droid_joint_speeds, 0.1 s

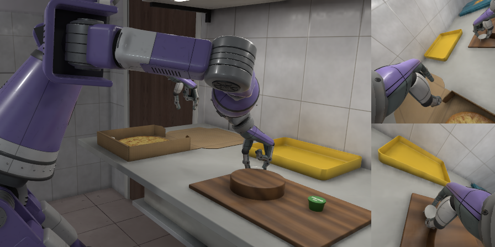R joints 112 43 -112 103 39 -62 91, 560 -168 43, 0 0 -100, 99 -17 0, 24, tips 15 19 124, 15 72 125, 6 43 71, -10 41 63. L joints 136 67 -117 123 65 -49 46, 492 210 172, 0 0 -100, -94 34 0, 29, tips 15 -17 124, 15 -77 126, 6 -44 74, -10 -40 66. Torso joints 426. Base. Camera -59 -981 381, 41 89 -21, 91 -41 3

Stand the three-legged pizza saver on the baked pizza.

[0.00, 0.00, 0.00, 0.00, 0.00, 0.00, 0.00, 0.91, 0.000, 0.000, 0.000, 0.000, 0.000, 0.000, 0.000, 0.000, 0.000, 0.000, 0.000, 0.000, 0.00, 0.00, 0.00, 0.00, 0.00, 0.00, 0.00, 0.70, 0.000, 0.000, 0.000, 0.000, 0.000, 0.000, 0.000, 0.000, 0.000, 0.000, 0.000, 0.000, 0.000, 0.000, 0.000, 0.00]
